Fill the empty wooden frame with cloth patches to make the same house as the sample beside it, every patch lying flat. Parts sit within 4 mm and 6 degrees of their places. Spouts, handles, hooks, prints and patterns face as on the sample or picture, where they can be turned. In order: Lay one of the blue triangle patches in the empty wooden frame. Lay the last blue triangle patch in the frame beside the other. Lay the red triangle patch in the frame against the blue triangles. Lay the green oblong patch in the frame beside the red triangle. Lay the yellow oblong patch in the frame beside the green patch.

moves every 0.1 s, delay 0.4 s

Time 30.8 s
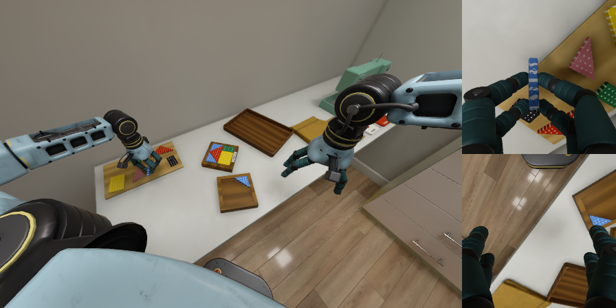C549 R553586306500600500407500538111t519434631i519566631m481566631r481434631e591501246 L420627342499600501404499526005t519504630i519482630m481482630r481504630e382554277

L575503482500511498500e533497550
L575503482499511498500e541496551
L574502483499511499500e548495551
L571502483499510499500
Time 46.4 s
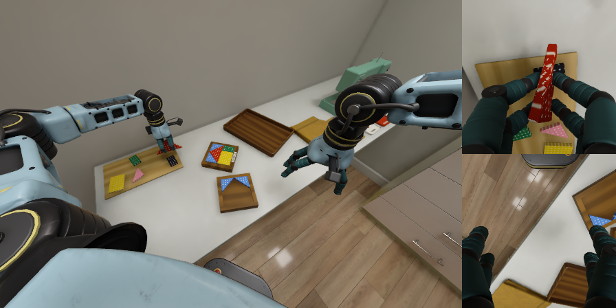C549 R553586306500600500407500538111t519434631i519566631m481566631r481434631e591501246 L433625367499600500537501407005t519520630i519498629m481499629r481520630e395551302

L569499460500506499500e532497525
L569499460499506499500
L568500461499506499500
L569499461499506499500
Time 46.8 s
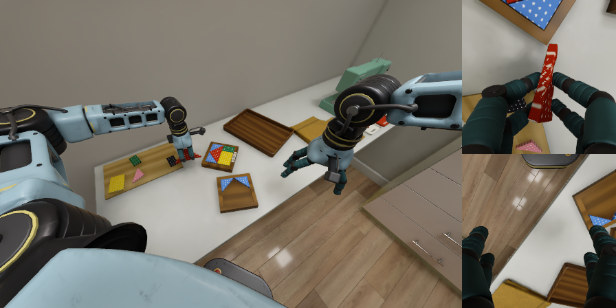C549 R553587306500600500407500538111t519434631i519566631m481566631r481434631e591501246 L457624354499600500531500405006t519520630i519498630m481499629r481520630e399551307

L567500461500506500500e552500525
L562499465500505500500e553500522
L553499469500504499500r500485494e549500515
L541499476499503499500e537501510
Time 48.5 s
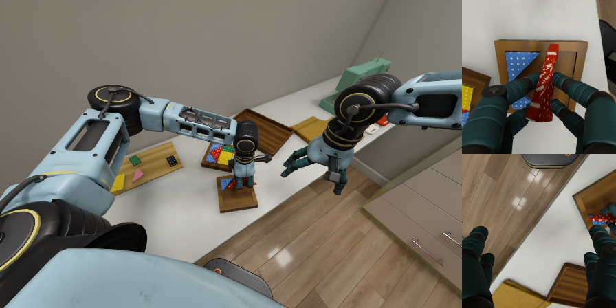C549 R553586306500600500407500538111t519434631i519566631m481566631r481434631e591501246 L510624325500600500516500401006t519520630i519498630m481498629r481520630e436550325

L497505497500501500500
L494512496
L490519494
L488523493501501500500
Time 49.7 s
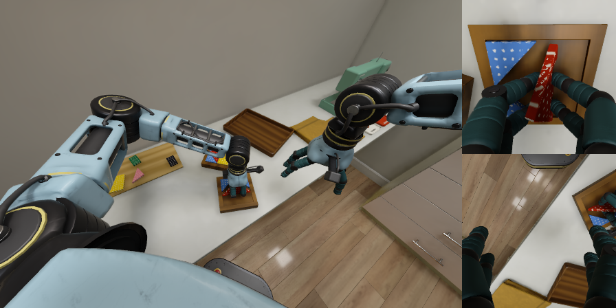C549 R553586306500600500407500538111t519434631i519566631m481566631r481434631e591501246 L505636322499600500514500401006t519520630i519498630m481498629r481520630e433555325

Lt500495499i500508497m500509496r500489496
Lt500498500i500503499m500503499r500496499
Lt500501500i500499500m500499500r500501500
Lt500503500i500497500m500497500r500503500
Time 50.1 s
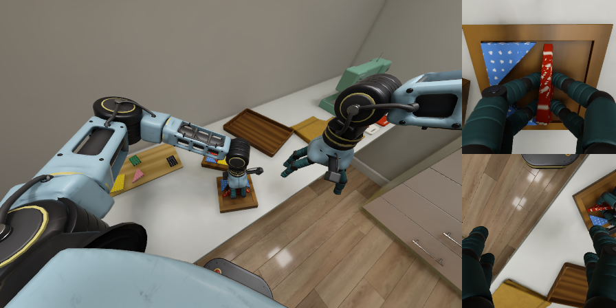C549 R553586306500600500407500538111t519434631i519566631m481566631r481434631e591501246 L505638323500600500514500401006t519520630i519498630m481498629r481520630e433557325

Lt500505500i500495500m500495500r500505500
Lt500510500i500476500m500477500r500510500
Lt500506501i500479501m500479501r500507501
Lt500501500r500501500
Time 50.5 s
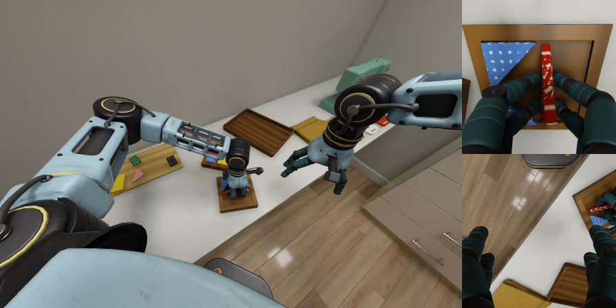C549 R553586306500600500407500538111t519434631i519566631m481566631r481434631e591501246 L505638323500600500514500401009t519521631i519496631m481497630r481521630e433556325

L500498499501500500500t500497500i500494500r500497500
L500495500507500500500r500497500
L500491502512499501500e506489502
L499490504512499501500e505491501
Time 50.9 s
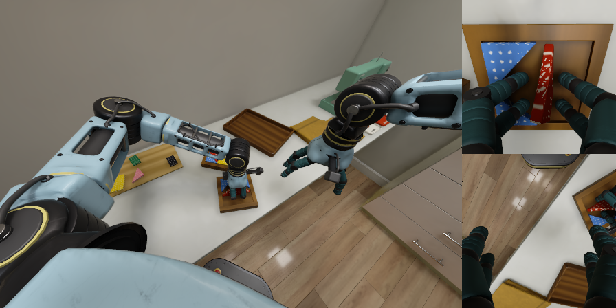C549 R553586306500600500407500538111t519434631i519566631m481566631r481434631e591501246 L505638323499600500514500401035t519529631i519478631m481478631r481529631e433557325

Re500501501 L499491506508499501500e503492501
L498494507
L498497508502500501500t500506500i500494500m500494500r500506500
L499499504502500501500
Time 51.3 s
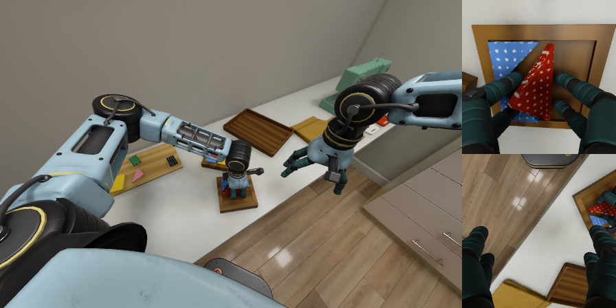C549 R553586306500600500407500538111t519434631i519566631m481566631r481434631e591501246 L505636323499600509515509402036t519527631i519474631m481474631r481526631e434555325

L500502498503500501500
L501504496504500501500i500497500m500497500
L501504497505500500500
L500504501
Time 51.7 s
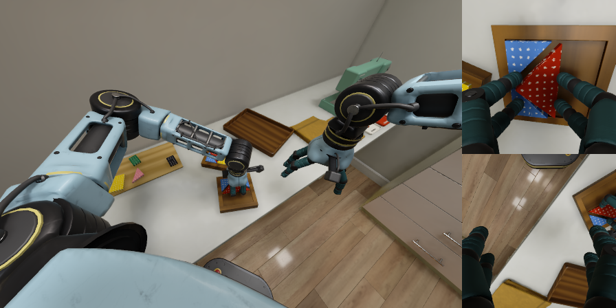C549 R553586306500600500407500538111t519434631i519566631m481566631r481434631e591501246 L504634326498599514515514402041t519529631i519472631m481472631r481529631e434553325

L499502504502500500500
L498501506
L498500506
L499500505
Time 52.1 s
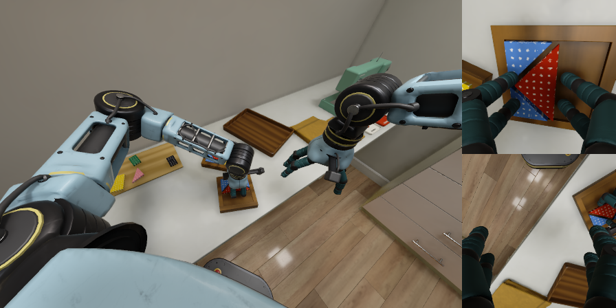C549 R553586306500600500407500538111t519434631i519566631m481566631r481434631e591501246 L504636326497598519515519403048t519532631i519468631m481468631r481532631e436553325

hold
L500499501
hold
hold
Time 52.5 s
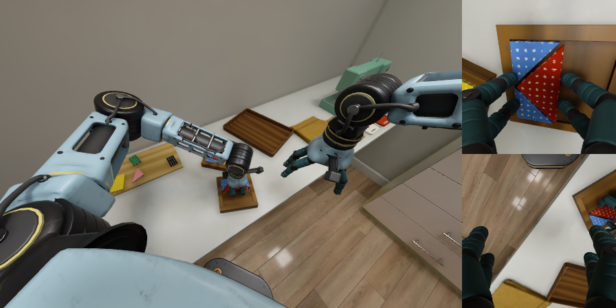C549 R553586306500600500407500538111t519434631i519566631m481566631r481434631e591501246 L504636328497598520515520403048t519532631i519468631m481468631r481532631e435554325

hold
hold
hold
L500491498
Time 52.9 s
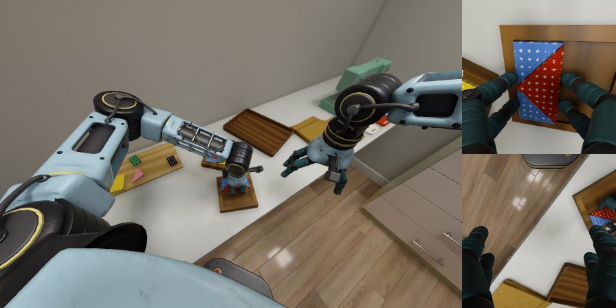C549 R553586306500600500407500538111t519434631i519566631m481566631r481434631e591501246 L504636329497598520515520403048t519532631i519468631m481468631r481532631e435554325

L498482498500501500500
L488472500499503500500
L474469504499506500500t500495500i500505500m500505500r500495500
L454476511498510500500e448485483
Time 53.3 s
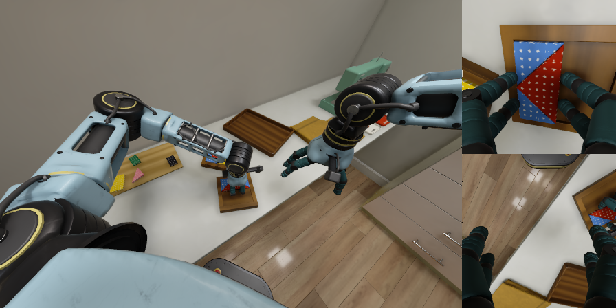C549 R553586306500600500407500538111t519434631i519566631m481566631r481434631e591501246 L504636329497598520515520403048t519532631i519468631m481468631r481532631e435554325

L438487517497514500500t500495500i500505500m500505500
L428496521496516501500t500495500i500505500m500505500r500496500
L425500523496517501500t500499500i500503499m500502500r500499500
L424500523496517501500t500495499i500508498m500508498r500493499
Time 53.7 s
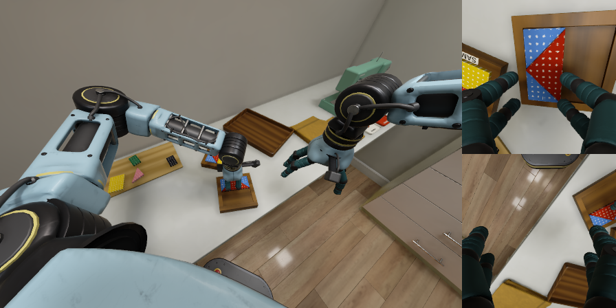C549 R553586306500600500407500538111t519434631i519566631m481566631r481434631e591501246 L498627330498598519510519402044t519530631i519470631m481470631r481530631e429550324

L425500523497517501500t500499500i500503500m500502500r500498500
L425500523497517502500t500495499i500507499m500507499r500493499
L425500523497517502500t500501501i500498501m500498501r500500501
L424500523497517502500r500501501e477509464
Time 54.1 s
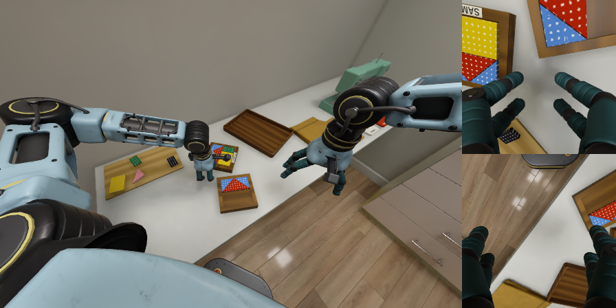C549 R553587306500600500407500538111t519434631i519566631m481566631r481434631e591501246 L474626337502599515491515401034t519525631i519475631m481475631r481526631e405549312

L424500524497517502500e485508470
L424499524497517503500e490506479
L425499523497517503500e495503487
L425499523497517503500e497501494
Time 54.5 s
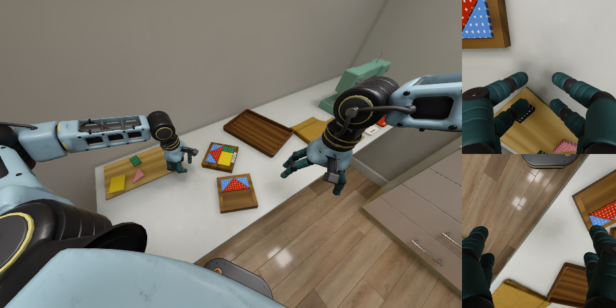C549 R553587306500600500407500538111t519434631i519566631m481566631r481434631e591501247 L448626346504599510470511405028t519523631i519479631m481478631r481522631e389552295

L425499523497517503500e501500501
L426500523497517504500
L429503522498517504500
L442514518498514503500
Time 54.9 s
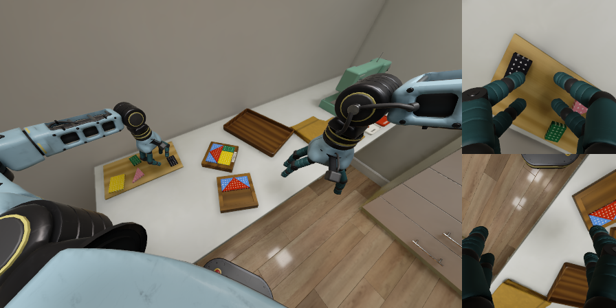C549 R553586306500600500407500538111t519434631i519566631m481566631r481434631e591501246 L421625354504600505451506413031t519524631i519477631m481476631r481524631e385553285

L458525513499510503500
L476529507
L490525503
L498515500
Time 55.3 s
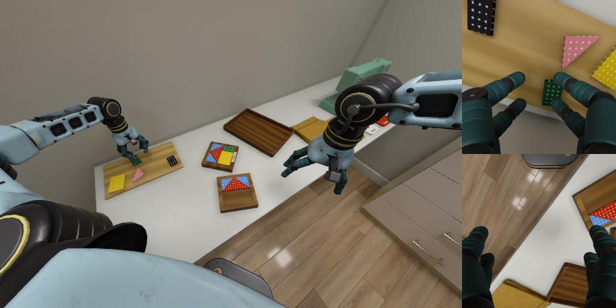C549 R553586306500600500407500538111t519434631i519566631m481566631r481434631e591501246 L395626362502600501434502425031t519524631i519477631m481476631r481524631e385553287

L500506499
hold
hold
hold
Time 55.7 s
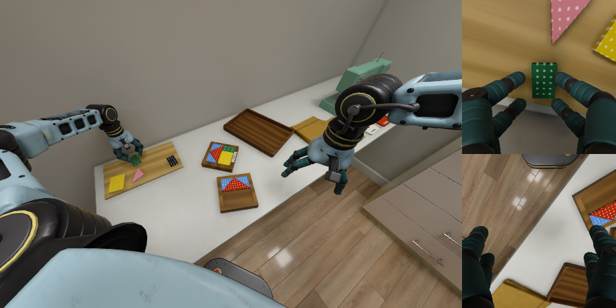C549 R553586306500600500407500538111t519434631i519566631m481566631r481434631e591501246 L387636364500600499429500429031t519524631i519477631m481476631r481524631e389553293

hold
hold
L502498499
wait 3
L500502499
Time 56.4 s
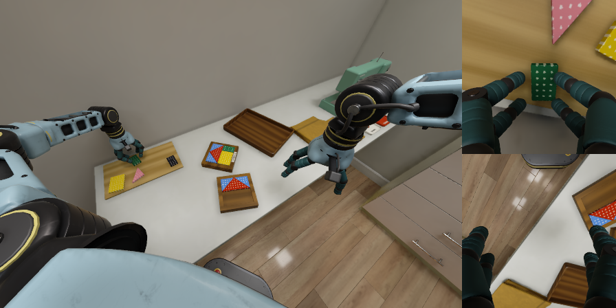C549 R553586306500600500407500538111t519434631i519566631m481566631r481434631e591501246 L387637365500600500429500429031t519524631i519477631m481476631r481524631e389553293

L500505500
L500507500
L500507499
L500506498
L500504498
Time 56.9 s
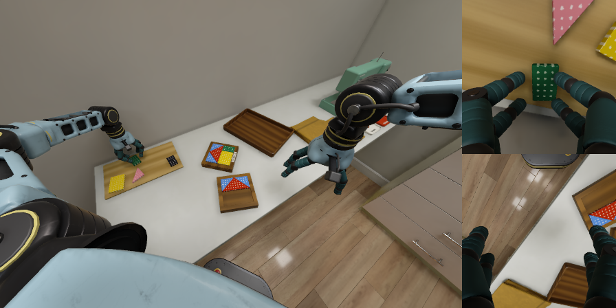C549 R553586306500600500407500538111t519434631i519566631m481566631r481434631e591501246 L387637365500600500429500429031t519524631i519477631m481476631r481524631e389553293

L499502497
L498501496
L496502495
L496502495
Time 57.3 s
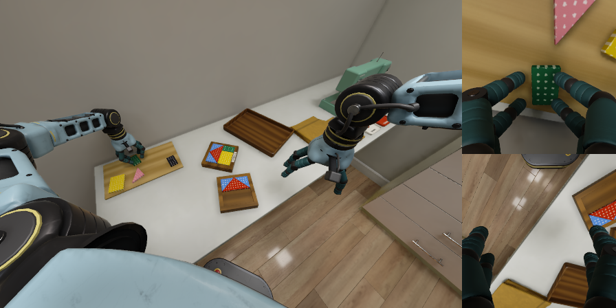C549 R553586306500600500407500538111t519434631i519566631m481566631r481434631e591501246 L387639365500600500429500429031t519524631i519477631m481476631r481524631e390553295

L496503495r500501500
L497503495
L498503496t500500499
hold
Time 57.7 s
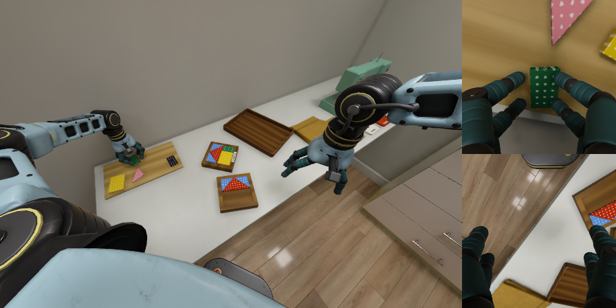C549 R553586306500600500407500538111t519434631i519566631m481566631r481434631e591501246 L386640364500600500429500429031t519524631i519477631m481476631r481523631e389554294

hold
Lt500501500i500505500m500505500
hold
Li500505500m500505500
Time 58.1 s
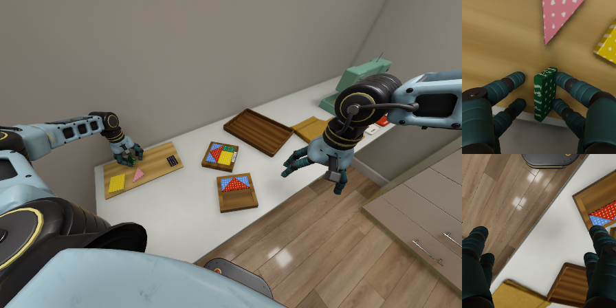C549 R553586306500600500407500538111t519434631i519566631m481566631r481434631e591501246 L385641363500600500429500429032t519525631i519477631m481476631r481524631e389554294

Li500505500m500505500
Li500505500m500505500
Li500505500m500505500
Li500505500m500505500
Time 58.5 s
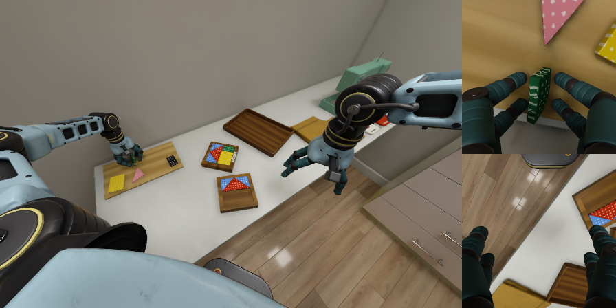C549 R553586306500600500407500538111t519434631i519566631m481566631r481434631e591501246 L385642363500600500429500429029t519525631i519480631m481479631r481525631e389554293

Li500505500m500505500
Li500505500m500505500
Li500505500m500505500
Li500505500m500505500
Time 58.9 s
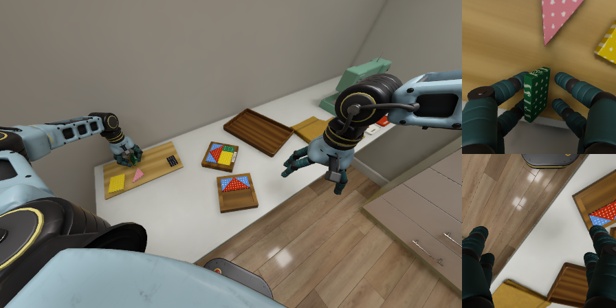C549 R553586306500600500407500538111t519434631i519566631m481566631r481434631e591501246 L385642363500600500429500429024t519525631i519485631m481485631r481525631e389554293

Li500505500m500505500
Lt500498500i500503498m500503498r500496499
Lt500494499i500508496m500508496r500489498
Lt500496500i500501500m500502500r500495500
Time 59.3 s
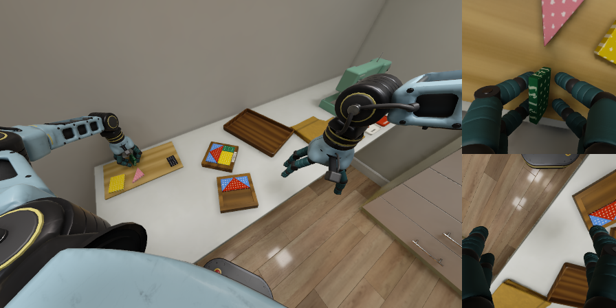C549 R553586306500600500407500538111t519434631i519566631m481566631r481434631e591501246 L385641363500600500429500429018t519525631i519491631m481490631r481525631e389554293

Lt500496501m500498502r500500501
Lt500499500i500501500m500501499r500498499
Lt500496499i500508496m500509495r500490497
Lt500492496i500515491m500514492r500484494
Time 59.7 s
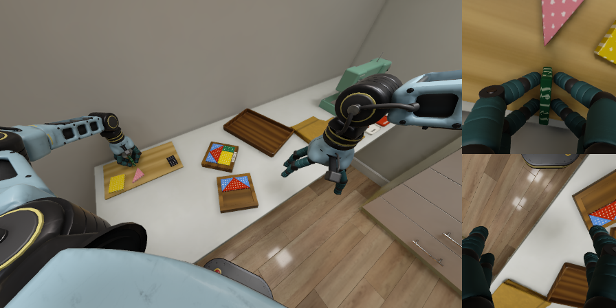C549 R553586306500600500407500538111t519434631i519566631m481566631r481434631e591501246 L385642363500600500429500429010t519523630i519496630m481496630r481521630e389554293

Lt500492497
Li500512493m500512494
Li500511494r500487495
hold
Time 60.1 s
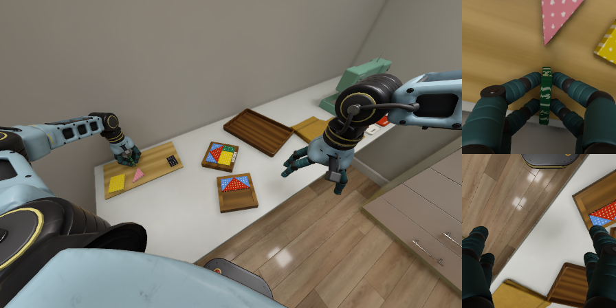C549 R553586306500600500407500538111t519434631i519566631m481566631r481434631e591501246 L385641363500600500429500429007t519521631i519497630m481496630r481519630e389554293

hold
L500491499
L501481499
L506467497
L513460493
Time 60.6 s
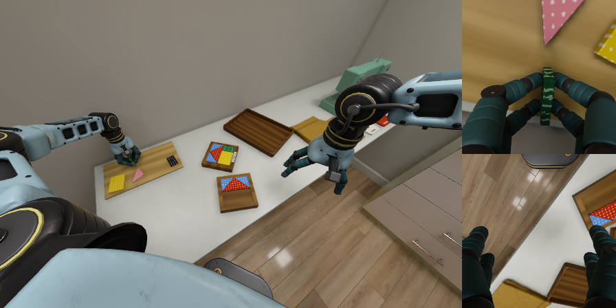C549 R553586306500600500407500538111t519434631i519566631m481566631r481434631e591501246 L385641363500600500429500429005t519520630i519498629m481497629r481518630e389554293

L530464487500504500500
L547474481500508500500
L562486477500510500500
L569495474500510499500m500511495e498503493
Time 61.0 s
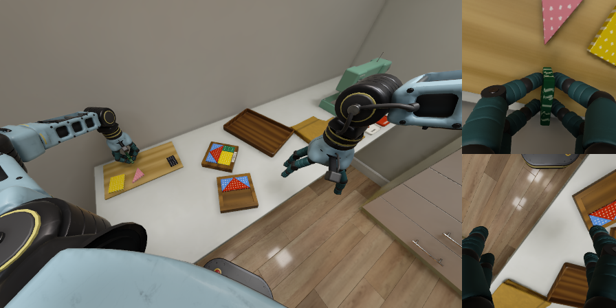C549 R553586306500600500407500538111t519434631i519566631m481566631r481434631e591501246 L386634363500600500429500429005t519520630i519498629m481497629r481518630e388553291

L571501473499510499500e501502500
L572503472499510499500e504501506
L572502472499510499500e506499513
L573502472500511499500
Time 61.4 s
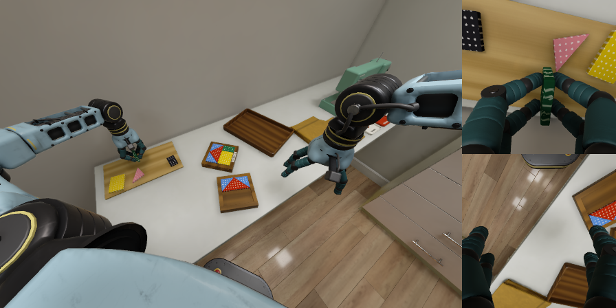C549 R553586306500600500407500538111t519434631i519566631m481566631r481434631e591501246 L402626357499600501423500436005t519520630i519498629m481497629r481518630e384553284

L572503472499511499500
L572503471499510499500
L572503471499510499500e522494537
L573503471500510499500e529493542
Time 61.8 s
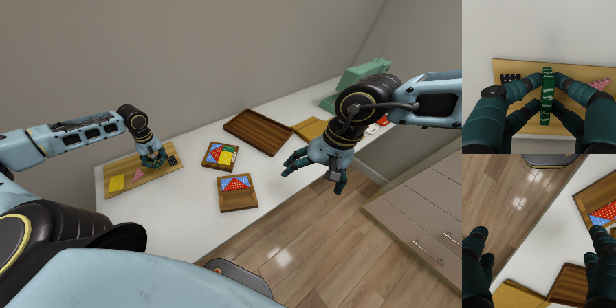C549 R553586306500600500407500538111t519434631i519566631m481566631r481434631e591501246 L427626348499600501416500445005t519520630i519498629m481496630r481518630e385553285

L573503471500511499500e537492544
L572503472499511499500e543492545
L572503472499510499500e551494545
L572503471499510499500e557497542
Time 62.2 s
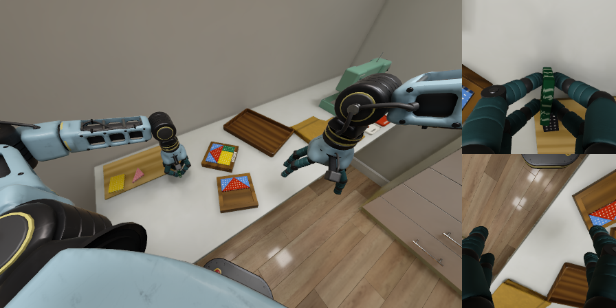C549 R553586306500600500407500538111t519434631i519566631m481566631r481434631e591501246 L452628338499600501410500456005t519520630i519498629m481496630r481518630e390552295

L572503471500510499500e564498538
L571503471499510499500i500512494m500510495r500487496
L564502474499509499500
L555502477499508499500
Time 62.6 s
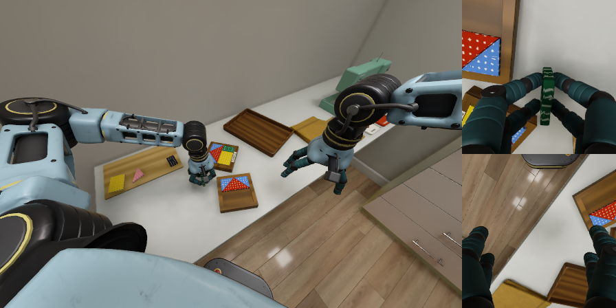C549 R553586306500600500407500538111t519434631i519566631m481566631r481434631e591501246 L477629329499600501405499468005t519520630i519498629m481496630r481518630e404549311

L541502482500506499500
L529502487500504498500
L516501492
L507500496500501499500
